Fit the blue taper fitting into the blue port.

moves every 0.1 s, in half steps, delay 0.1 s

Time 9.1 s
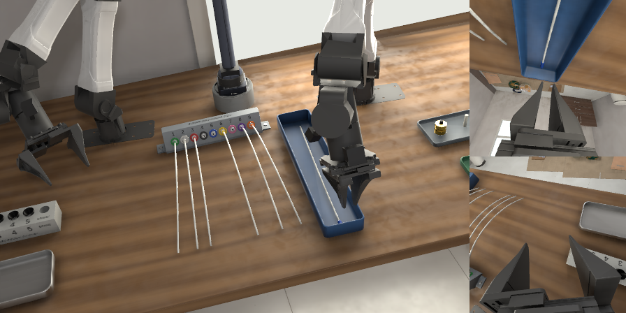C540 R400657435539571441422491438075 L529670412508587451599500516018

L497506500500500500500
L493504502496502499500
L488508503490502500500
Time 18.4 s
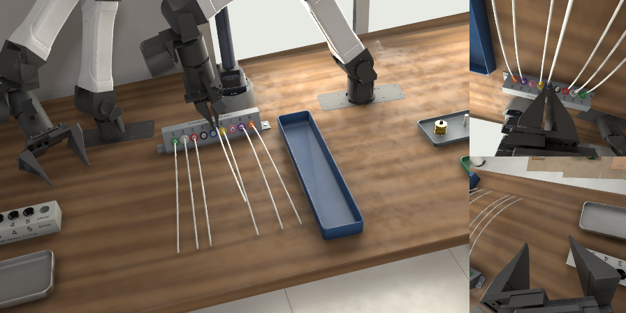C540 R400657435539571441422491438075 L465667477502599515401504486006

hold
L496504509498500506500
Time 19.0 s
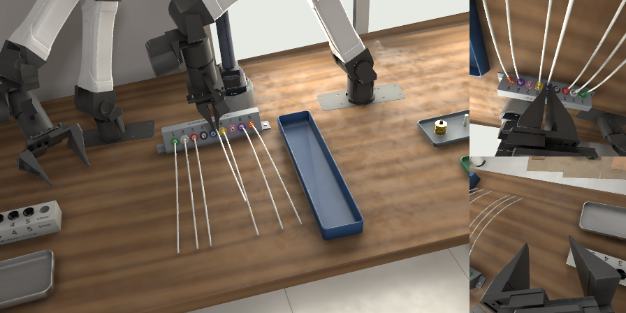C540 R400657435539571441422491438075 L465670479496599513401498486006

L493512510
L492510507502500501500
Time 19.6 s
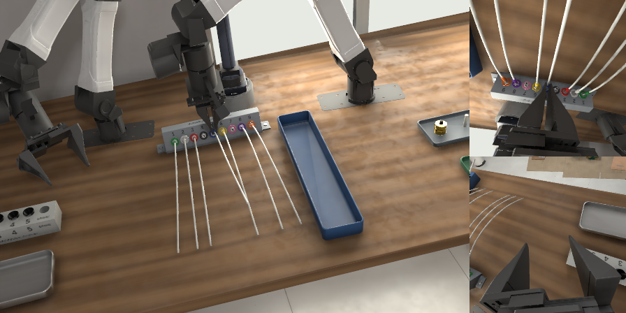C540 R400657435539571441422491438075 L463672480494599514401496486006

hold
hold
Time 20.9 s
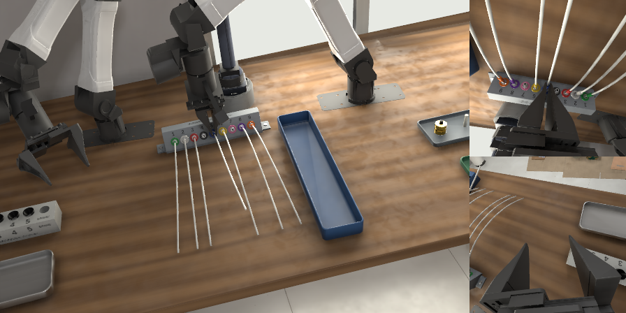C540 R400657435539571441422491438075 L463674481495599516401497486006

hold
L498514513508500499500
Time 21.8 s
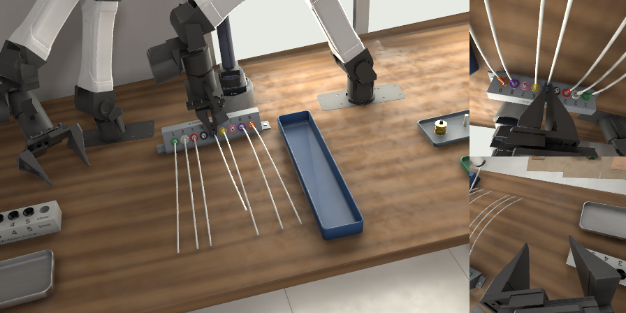C540 R400657435539571441422491438075 L463675482495598517401497486006

L502534594538504489500
L503534597538506489500
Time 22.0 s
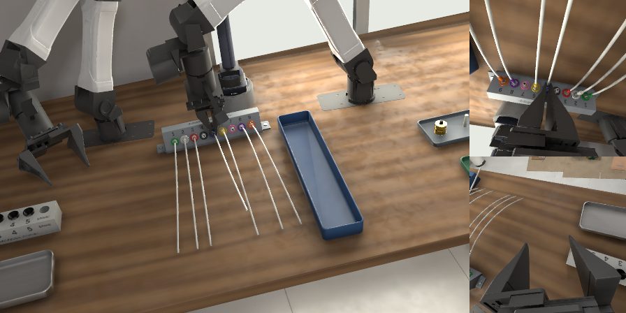C540 R400657435539571441422491438075 L463675482496598518401498486006

L504534595
hold
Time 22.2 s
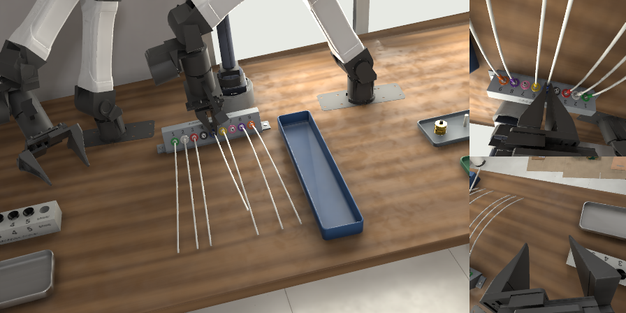C540 R400657435539571441422491438075 L463675482496598519401499485006

hold
L504536615547506488500
L502540634555506483500
L501542653562504481500
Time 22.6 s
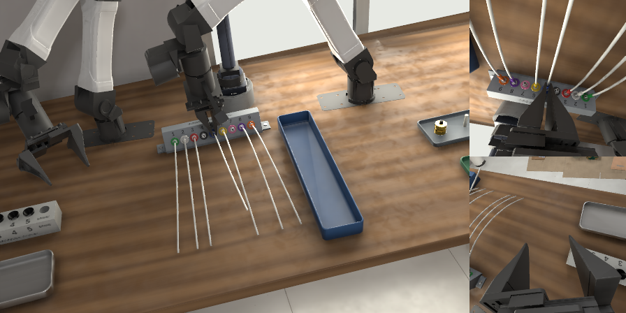C540 R400657435539571441422491438075 L463675483497598519401500484006

L503542667569504481500
L500542677573504482500
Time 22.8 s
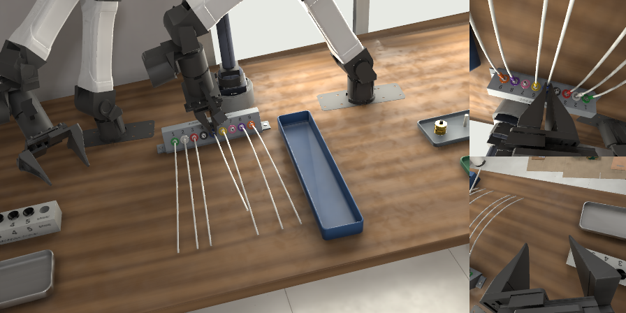C540 R400657435539571441422491438075 L462675483500598520402503483006

L497542688576504482500
L496540692579502481500
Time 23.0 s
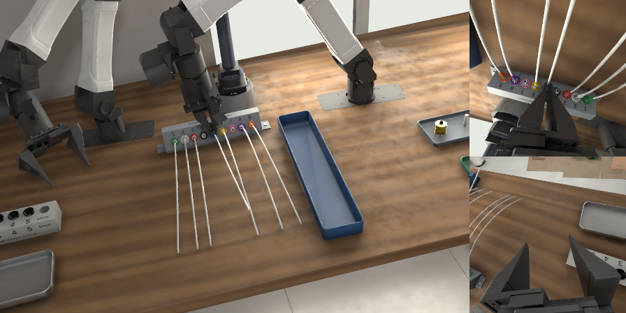C540 R400657435539571441422491438075 L462675483502598521402506481006

L494538692579502484500
L489540692579500484500
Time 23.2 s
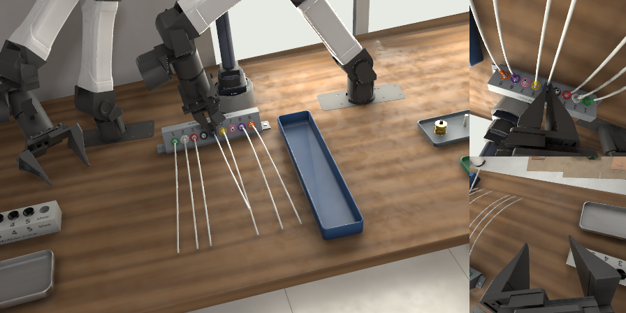C540 R400657435539571441422491438075 L462676484505597523403510480006

L485540691578500486500
hold
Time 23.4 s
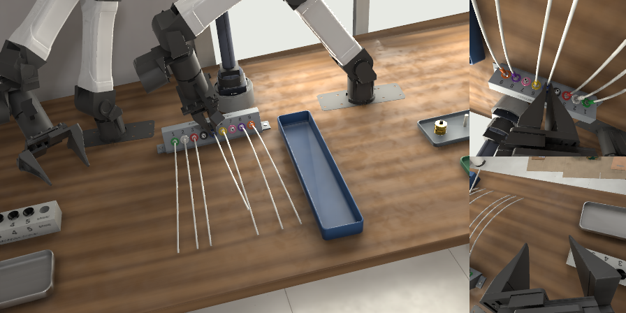C540 R400657435539571441422491438075 L462676484507597523403513478006

L483538690
hold
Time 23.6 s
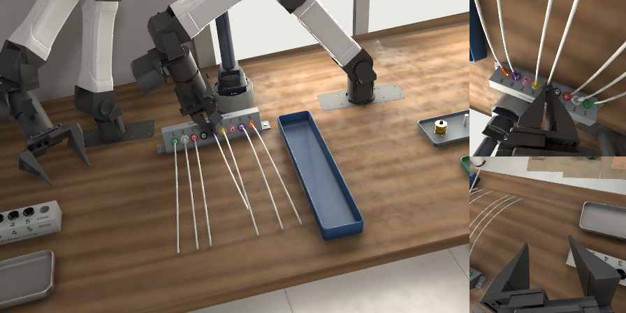C540 R400657435539571441422491438075 L462676484510597524404515478006

hold
L490536690577504500500
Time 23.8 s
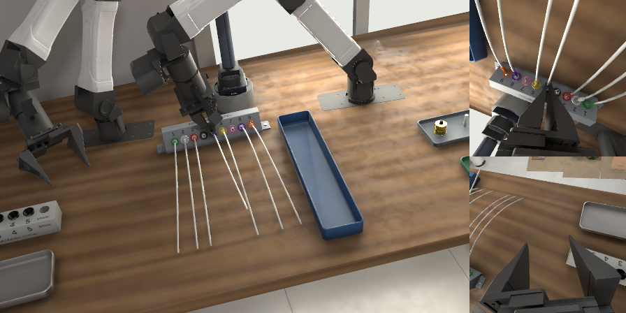C540 R400657435539571441422491438075 L462676484510597524404516478006

L495536691578506506500
L500536690578510509500
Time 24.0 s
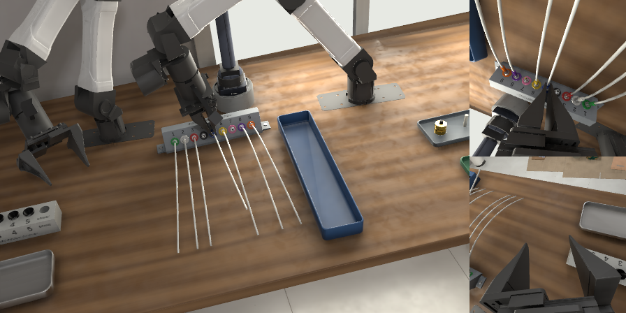C540 R400657435539571441422491438075 L462676484510597524404515478006

L505538691580512507500
L509538692579514504500
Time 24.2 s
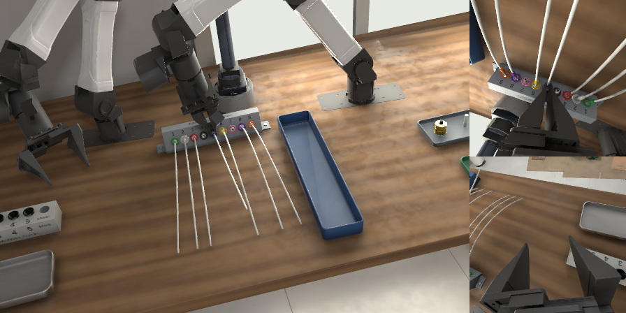C540 R400657435539571441422491438075 L462676484505597522403510480006

L515538694580514503500
L520540694582516504500
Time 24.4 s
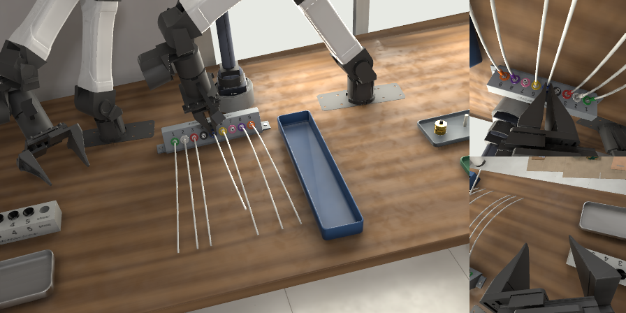C540 R400657435539571441422491438075 L462676484502598521402506482006

L524542695583516499500
L526542696585514493500
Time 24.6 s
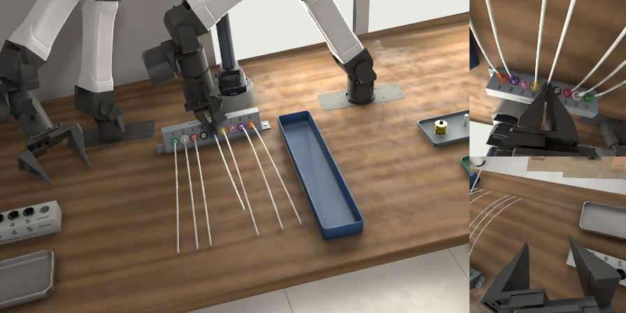C540 R400657435539571441422491438075 L462676484497598520401500485006

hold
L526542696585512486500
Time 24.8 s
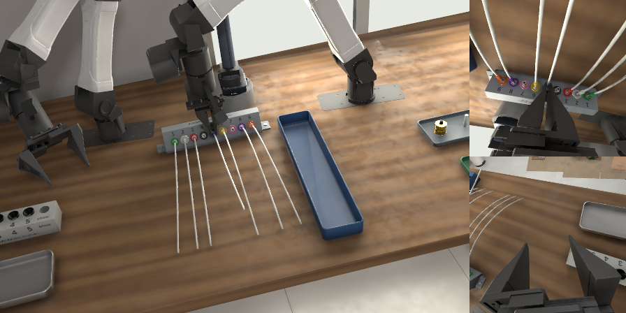C540 R400657435539571441422491438075 L462676484494598519401497487006

hold
hold
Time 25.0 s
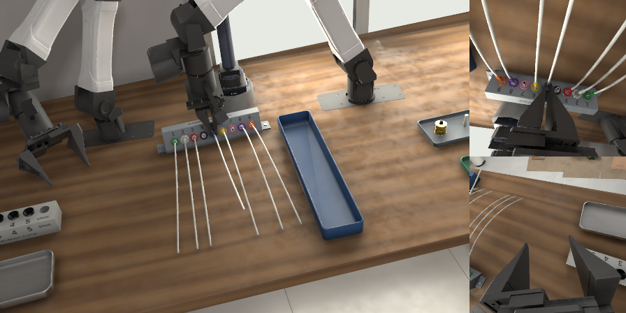C540 R400657435539571441422491438075 L462676484494598519401496487006

L524542672578512486500
L519542649567510487500
L517538625557508490500
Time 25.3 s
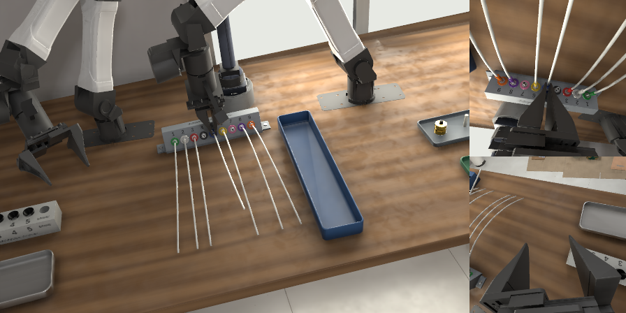C540 R400657435539571441422491438075 L462676484494598518401496487006

L513534600546506492500
L511530576536506495500
L509524552526504495500
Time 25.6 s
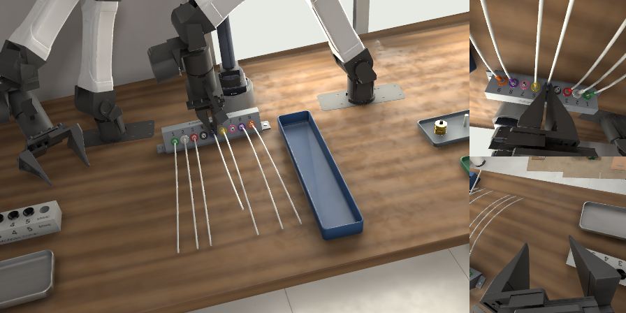C540 R400657435539571441422491438075 L462675483494598518401496487006

L504514525514500498500
L498504499503498502500
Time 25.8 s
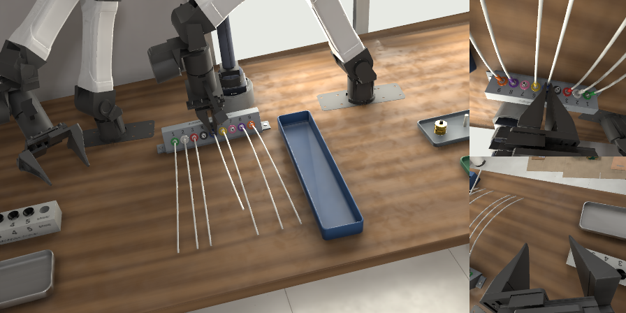C540 R400657435539571441422491438075 L462675483494598517401496487006

L496492479495496504500
L492482464490496507500
L491480466488496509500
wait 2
L492492487496498505500
L493500502503500502510
L494502505505500504500
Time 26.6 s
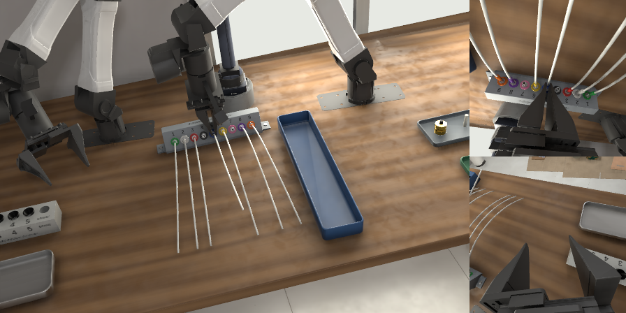C540 R400657435539571441422491438075 L463675482494598516401496487006

L496500502503500502500
hold
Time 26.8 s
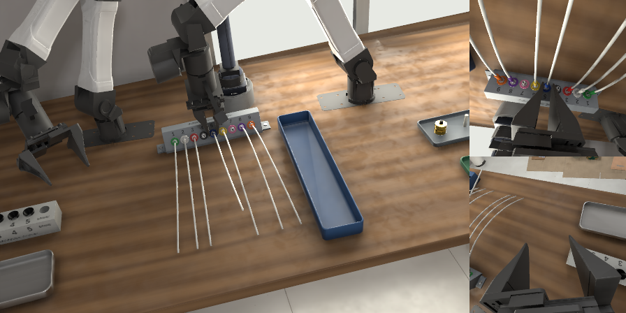C540 R400657435539571441422491438075 L462675483493598518401496487016

hold
L500490497
L500476493
L500458487498498506500
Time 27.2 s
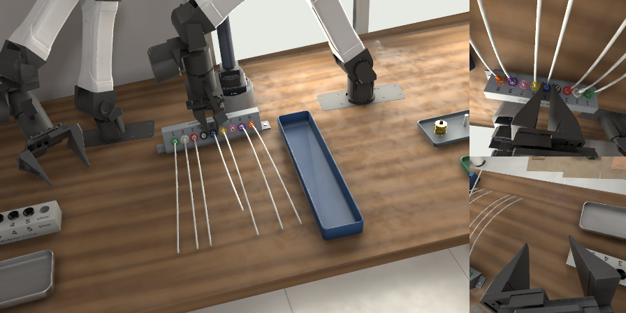C540 R400657435539571441422491438075 L463675483494598518401496487016

L498442483498496513506
L497428480493494522500
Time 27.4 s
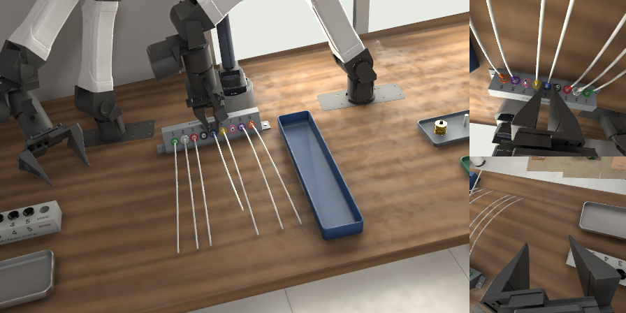C540 R400657435539571441422491438075 L463672482493598518401496486016

L497422478491494528508
L500432480491494526500
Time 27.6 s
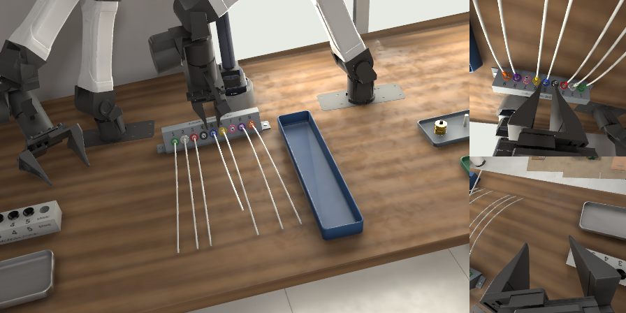C540 R400657435539571441422491438075 L463667480487598516402490484022

L506450485493494520507
L506468489498496513500
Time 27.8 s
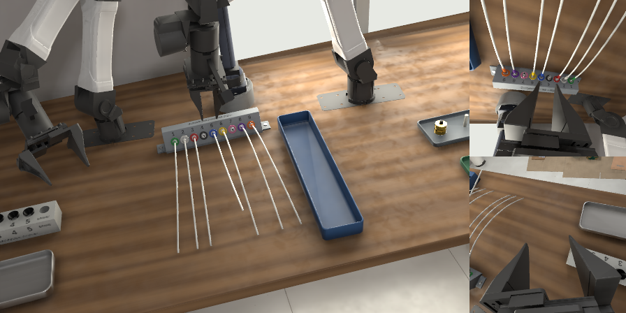C540 R400657435539571441422491438075 L462659478478597512404480483028

L506478492498496509500
L504486495
